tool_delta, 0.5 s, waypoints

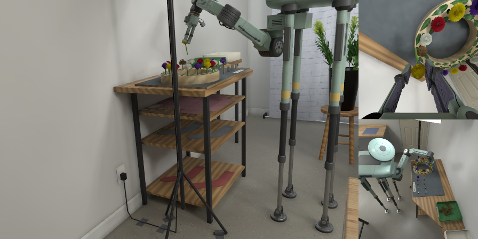R 40 50 1901, -36 92 -17, 29 -6 -95, 32. Base. Camera 1130, -2 28 96, 100 6 0

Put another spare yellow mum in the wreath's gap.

R435527563495483503498 B500500500
